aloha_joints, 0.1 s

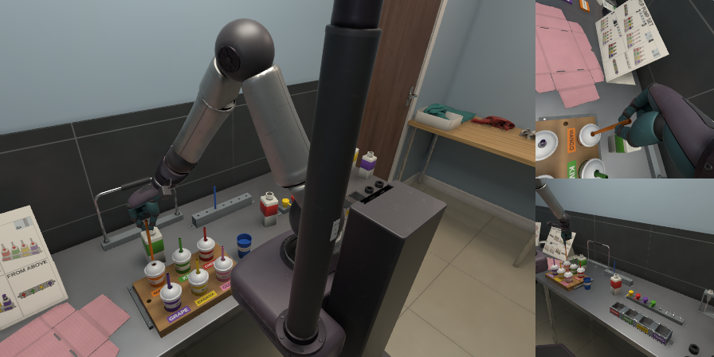R joints -37 27 -19 117 -95 -27 72, 452 235 256, 0 0 -100, 58 82 0, 0, tips 16 37 125, 16 55 125, 7 45 63, -10 43 56, -22 42 51. Torso joints 816. Base. Camera -253 426 828, 64 -57 -52, -64 -77 5
[-0.651, 0.476, -0.326, 2.048, -1.663, -0.473, 1.262, 0.00, 0.016, 0.037, 0.125, 0.016, 0.055, 0.125, 0.007, 0.045, 0.063, -0.010, 0.043, 0.056, -0.022, 0.042, 0.051, 0.816, 0.000, 0.000, 0.000]

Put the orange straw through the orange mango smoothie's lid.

[-0.638, 0.523, -0.308, 2.039, -1.607, -0.466, 1.206, 0.00, 0.017, 0.045, 0.122, 0.017, 0.047, 0.122, 0.007, 0.045, 0.063, -0.010, 0.044, 0.056, -0.022, 0.042, 0.051, 0.816, 0.000, 0.000, 0.000]
